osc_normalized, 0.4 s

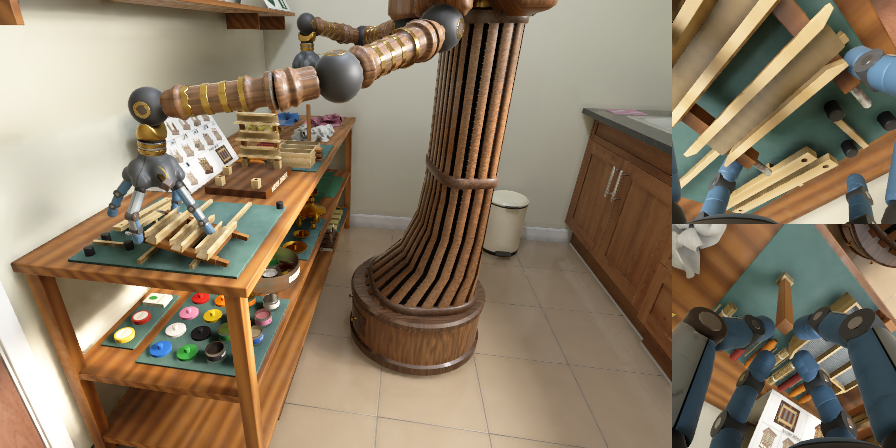R 485 -358 1049, 1 0 -100, 21 98 0, 32, tips 0 -26 179, 25 0 179, 0 26 179, -25 0 179. L 835 580 875, 13 -2 -99, 20 98 0, 139, tips 0 80 179, 135 0 167, 0 -78 179, -121 0 175. Base. Camera 426 1475 1302, -3 -90 -44, -100 4 0

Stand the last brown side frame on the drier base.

[0.000, 0.000, 0.000, 0.000, 0.000, 0.000, 0.68, 0.000, 0.000, 0.000, 0.000, 0.000, 0.000, 0.000, 0.000, 0.000, 0.000, 0.000, 0.000, -0.173, 0.032, 0.328, -0.076, -0.389, 0.005, -0.27, 0.000, 0.000, 0.000, -0.012, 0.000, 0.006, 0.004, 0.006, 0.000, 0.012, 0.000, 0.003, 0.000, 0.000, 0.000]
